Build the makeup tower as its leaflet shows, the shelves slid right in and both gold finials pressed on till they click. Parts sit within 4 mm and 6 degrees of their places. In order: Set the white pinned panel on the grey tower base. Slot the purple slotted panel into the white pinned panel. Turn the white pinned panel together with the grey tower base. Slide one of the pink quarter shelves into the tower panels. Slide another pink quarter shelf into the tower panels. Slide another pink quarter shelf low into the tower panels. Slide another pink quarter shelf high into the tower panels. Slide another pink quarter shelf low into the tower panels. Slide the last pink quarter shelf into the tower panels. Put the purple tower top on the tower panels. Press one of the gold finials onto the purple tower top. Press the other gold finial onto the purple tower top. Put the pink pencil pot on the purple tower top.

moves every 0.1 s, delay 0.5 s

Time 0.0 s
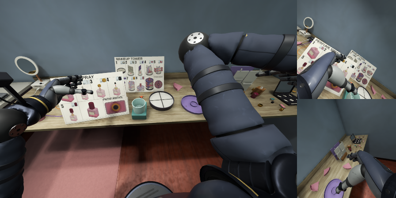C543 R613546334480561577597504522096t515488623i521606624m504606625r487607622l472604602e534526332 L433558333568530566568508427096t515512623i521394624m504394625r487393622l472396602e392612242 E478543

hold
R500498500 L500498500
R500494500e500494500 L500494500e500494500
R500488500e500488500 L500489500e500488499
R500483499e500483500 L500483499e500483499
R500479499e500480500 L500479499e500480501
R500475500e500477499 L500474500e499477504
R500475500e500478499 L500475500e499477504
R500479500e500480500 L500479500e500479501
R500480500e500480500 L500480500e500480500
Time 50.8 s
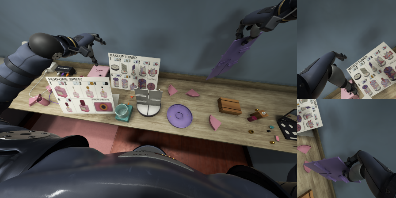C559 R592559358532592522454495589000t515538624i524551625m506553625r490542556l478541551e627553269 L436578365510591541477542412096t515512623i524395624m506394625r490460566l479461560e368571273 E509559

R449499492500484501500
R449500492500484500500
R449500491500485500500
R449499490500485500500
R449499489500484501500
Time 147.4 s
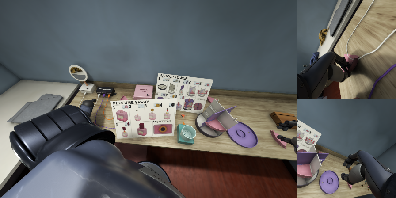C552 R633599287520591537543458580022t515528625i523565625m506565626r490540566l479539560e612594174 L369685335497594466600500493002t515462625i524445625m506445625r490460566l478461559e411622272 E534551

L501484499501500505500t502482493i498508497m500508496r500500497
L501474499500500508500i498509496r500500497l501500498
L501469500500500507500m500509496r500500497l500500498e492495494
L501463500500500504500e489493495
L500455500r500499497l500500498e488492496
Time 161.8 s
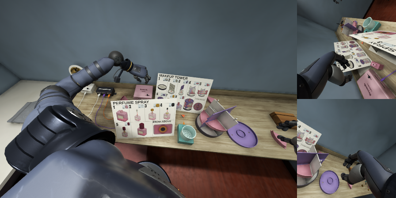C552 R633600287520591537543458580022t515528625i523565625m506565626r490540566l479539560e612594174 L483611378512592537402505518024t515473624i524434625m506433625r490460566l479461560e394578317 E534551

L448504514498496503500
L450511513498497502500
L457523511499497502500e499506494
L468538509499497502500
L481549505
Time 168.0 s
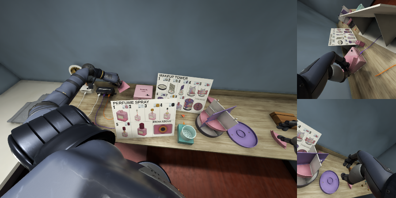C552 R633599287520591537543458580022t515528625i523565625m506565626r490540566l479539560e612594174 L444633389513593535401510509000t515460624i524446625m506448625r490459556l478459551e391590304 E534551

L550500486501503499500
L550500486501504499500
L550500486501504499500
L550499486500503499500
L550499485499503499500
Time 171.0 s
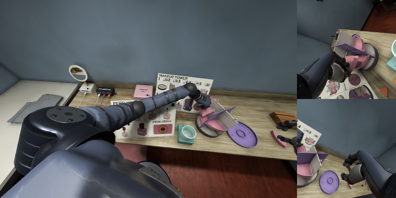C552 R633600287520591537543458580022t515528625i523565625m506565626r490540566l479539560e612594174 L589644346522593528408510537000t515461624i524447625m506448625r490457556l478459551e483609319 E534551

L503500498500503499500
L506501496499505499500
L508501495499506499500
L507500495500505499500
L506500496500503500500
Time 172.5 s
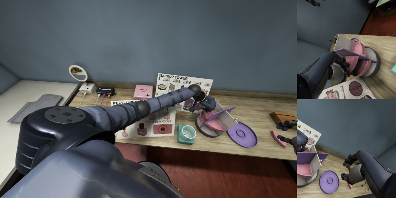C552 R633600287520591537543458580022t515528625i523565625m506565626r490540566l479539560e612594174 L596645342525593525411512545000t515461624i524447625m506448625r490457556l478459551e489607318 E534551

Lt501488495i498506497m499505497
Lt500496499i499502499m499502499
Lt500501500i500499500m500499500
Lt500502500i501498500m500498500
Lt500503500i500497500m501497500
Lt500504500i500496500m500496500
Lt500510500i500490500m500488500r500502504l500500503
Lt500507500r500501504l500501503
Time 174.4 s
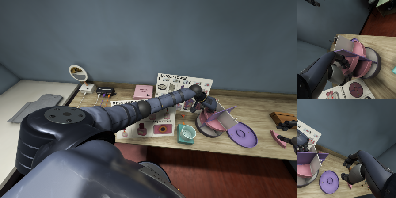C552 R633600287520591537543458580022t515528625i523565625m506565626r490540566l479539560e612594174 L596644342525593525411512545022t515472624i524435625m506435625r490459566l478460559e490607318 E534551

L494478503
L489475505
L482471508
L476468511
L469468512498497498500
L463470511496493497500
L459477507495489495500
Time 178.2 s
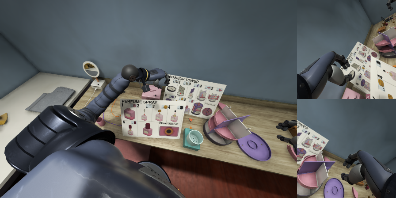C552 R633600287520591537543458580022t515528625i523565625m506565626r490540566l479539560e612594174 L520600356538590519419543460022t515471624i524435625m506435625r490459566l479461560e422613312 E534551

B500500564
B500500567
B500500571
B500500574
L499500500 B500500576
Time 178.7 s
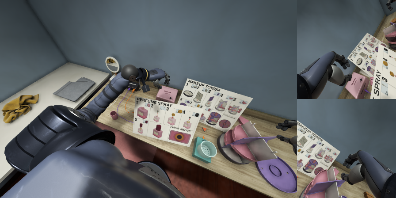C552 R633600287520591537543458580022t515528625i523565625m506565626r490540566l479539560e611595171 L520600356538590519419543460022t515471624i524435625m506435625r490459566l479461560e424613314 E534551

B500500578
R499499500 B500500581
B500500583
B500500584
B500500584
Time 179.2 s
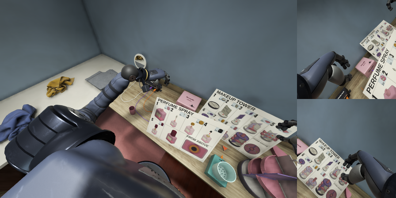C552 R633600287520591537543458580022t515528625i523565625m506565626r490540566l479539560e612595174 L519600356538590519419543460022t515471624i524435625m506435625r490459566l479461560e421613312 E534551

R500500500 B500500585
B500500586
B500500586
B500500585
B500500584
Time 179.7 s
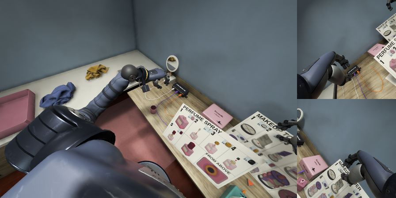C552 R633600287520591536543458580022t515528625i523565625m506565626r490540566l479539560e612595174 L519600356538590519419543460022t515471624i524435625m506435625r490459566l479461560e421613312 E534551

B500500583
B500500582
B500500581
B500500578
B500500576
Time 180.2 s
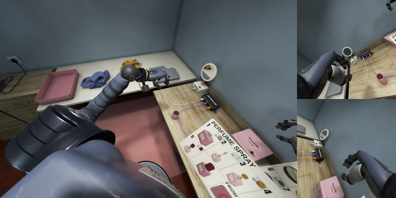C552 R633600287520591536543458580022t515528625i523565625m506565626r490540566l479539560e612595174 L519600356538590519419543460022t515471624i524435625m506435625r490459566l479461560e421613312 E534551

B500500573
B500500570
B500500566
B500500563
B500500559
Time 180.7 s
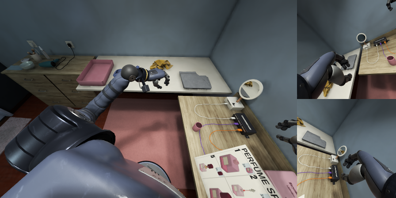C552 R633600287520591536543458580022t515528625i523565625m506565626r490540566l479539560e611595171 L519600356538590519419543460022t515471624i524435625m506435625r490459566l479461560e424613314 E534551

R500500499 B500500555
B500500551
L501500500 B500500547
B500500542
R501500499 B500500537
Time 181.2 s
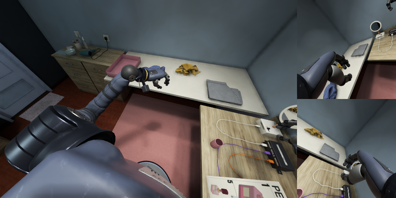C552 R633600287520591536543458580022t515528625i523565625m506565626r490540566l479539560e612595174 L519600356538590519419543460022t515471624i524435625m506435625r490459566l479461560e421613312 E534551

B500500532
B500500527
B500500522
L501500499 B500500517
R500500499 B500500511
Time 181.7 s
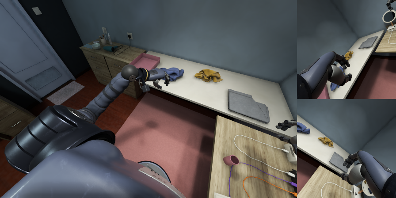C552 R633600287520591537543458580022t515528625i523565625m506565626r490540566l479539560e612594174 L520600356538590519419543460022t515471624i524435625m506435625r490459566l479461560e422613312 E534551

B500500505
B498500501
B494500500
B488500500
B481500500
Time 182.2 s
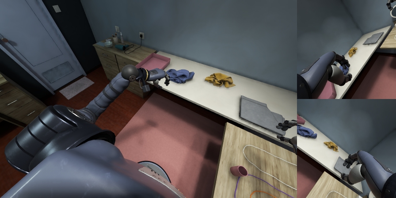C552 R633600287520591536543458580022t515528625i523565625m506565626r490540566l479539560e612594174 L520600355538590519419543460022t515471624i524435625m506435625r490459566l479461560e422613312 E534551

B474500500
B468500500
B463501499
B457501499
R500499499 L500499499 B452500501
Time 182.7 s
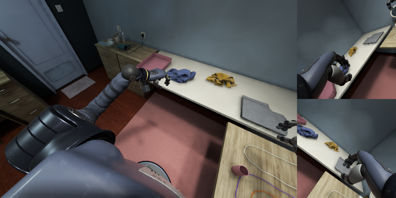C552 R633600286520591536543458580022t515528625i523565625m506565626r490540566l479539560e611594173 L520600355538591519419542460022t515471624i524435625m506435625r490459566l479461560e421613311 E534551

B447500503
B443500501
B439500500
B436500500
B433500499
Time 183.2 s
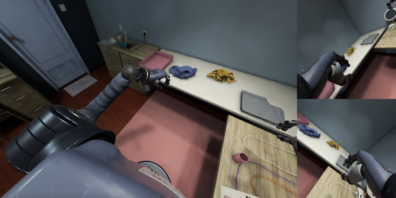C552 R633600287520591536543458580022t515528625i523565625m506565626r490540566l479539560e613594176 L520600355538591519419542460022t515471624i524435625m506435625r490459566l479461560e423613315 E534551

B431500499
B429500500
B428500500
B428500500
B428500500
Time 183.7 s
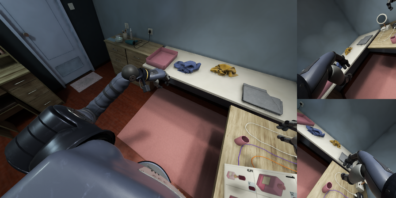C552 R633600287520591537543458580022t515528625i523565625m506565626r490540566l479539560e612594173 L520600355538590519419543460022t515471624i524435625m506435625r490459566l479461560e422613312 E534551

B429500500
B430500499
B432500499
B435500500
B438500500
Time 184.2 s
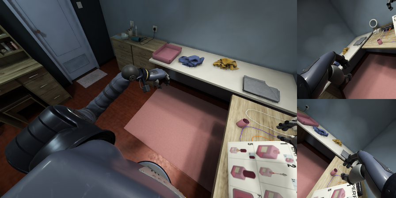C552 R633600287520591537543458580022t515528625i523565625m506565626r490540566l479539560e614594177 L520600355538590519419543460022t515471624i524435625m506435625r490459566l479461560e424613316 E534551

B442500500
B446500500
B450500500
B455500500
B461500499
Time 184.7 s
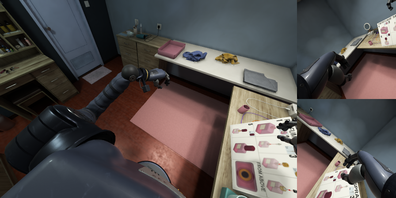C552 R633599287520591537543458580022t515528625i523565625m506565626r490540566l479539560e612594174 L520600356538590519419543460022t515471624i524435625m506435625r490459566l479461560e422613313 E534551

B467500499
B473500500
B479500500
B486500500
B492500500
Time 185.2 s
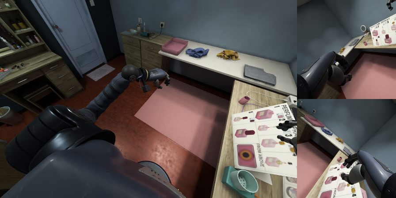C552 R633599287521591537543458580022t515528625i523565625m506565626r490540566l479539560e612594174 L520600356538590519419543460022t515471624i524435625m506435625r490459566l479461560e422613313 E534551

hold
hold
hold
hold
hold
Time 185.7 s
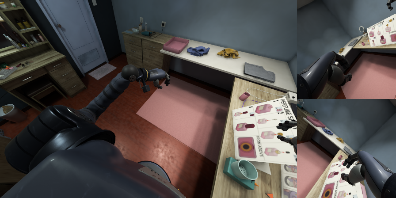C552 R633599287520591537543458580022t515528625i523565625m506565626r490540566l479539560e612594174 L520600356538590519419543460022t515471624i524435625m506435625r490459566l479461560e422613313 E534551

E499500
E489500
E469500
E442499
E413498
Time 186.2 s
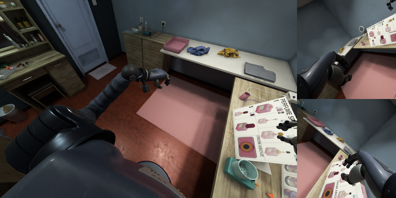C552 R633600287520591537543458580022t515528625i523565625m506565626r490540566l479539560e612594174 L520600355538590519419543460022t515471624i524435625m506435625r490459566l479461560e422613312 E534551

E387498
E365498
E348497
E337497
E333497
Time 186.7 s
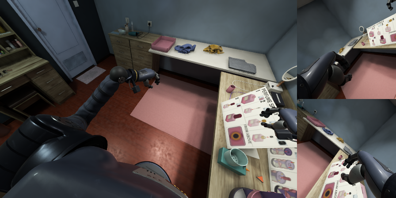C551 R619600313512591540525458587022t515528625i523565625m506565626r490540566l479539560e621594198 L494600357533590527429543444022t515471624i524435625m506435625r490459566l479461560e407613295 E522551

E336497
E346497
E362498
E384498
E410498
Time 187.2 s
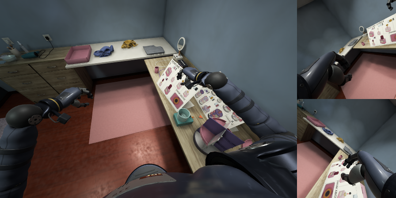C551 R508600377476591534446458573022t515528625i523565625m506565626r490540566l479539560e600595308 L397600305500590543501543410022t515471624i524435625m506435625r490459566l479461560e393613198 E469550

E440499
hold
hold
hold
hold
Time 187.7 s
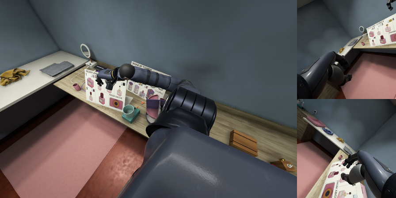C550 R415600351460591512412458524022t515528625i523565625m506565626r490540566l479539560e530595355 L373601225473590533557543430022t515471624i524435625m506435625r490459566l479461560e437613139 E431550

hold
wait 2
R507501510500505499500t500499500i500501501m500501500
R515503521500510499500
R522504531499515498500i500501500
R526505537499519498500
